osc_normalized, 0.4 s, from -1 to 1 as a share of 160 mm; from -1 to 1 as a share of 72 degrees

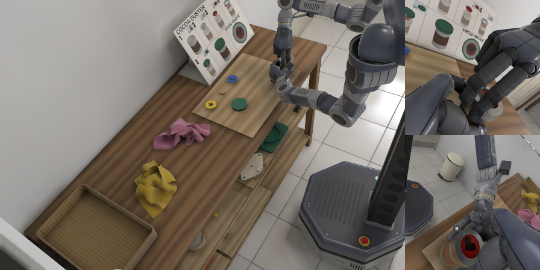R 433 -237 902, 0 0 -100, -19 98 0, 73, tips 15 3 124, 24 90 126, 6 91 125, -10 40 66, -22 40 59. L 433 -235 860, -21 -92 -35, -98 22 0, 49, tips 16 -15 124, 24 -78 125, 6 -79 126, -10 -43 56, -22 -41 51. Base. Camera 76 1043 2053, 36 -52 -77, -90 -41 -15

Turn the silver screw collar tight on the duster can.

[-0.013, -0.001, 0.004, 0.001, 0.002, 0.626, -0.52, 0.000, 0.000, 0.000, 0.000, 0.000, 0.000, 0.000, 0.000, 0.000, 0.000, 0.000, 0.000, 0.000, 0.000, 0.000, 0.000, 0.000, 0.000, 0.000, 0.000, 0.000, 0.29, 0.000, 0.000, 0.000, 0.000, 0.000, 0.000, 0.000, 0.000, 0.000, 0.000, 0.000, 0.000, 0.000, 0.000, 0.000, 0.000, 0.000, 0.000]
